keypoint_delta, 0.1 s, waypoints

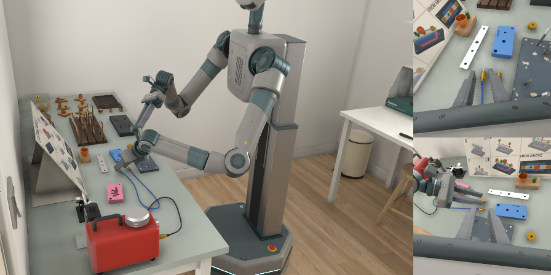R -261 680 1593, -36 65 -67, -58 40 71, 28. L -319 815 1456, -54 71 46, 65 0 76, 31. Base. Camera 847, 2 41 91, 100 -6 0

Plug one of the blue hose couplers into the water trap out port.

R500500500501500499500499499 L496512504500500499500500499 B500500500
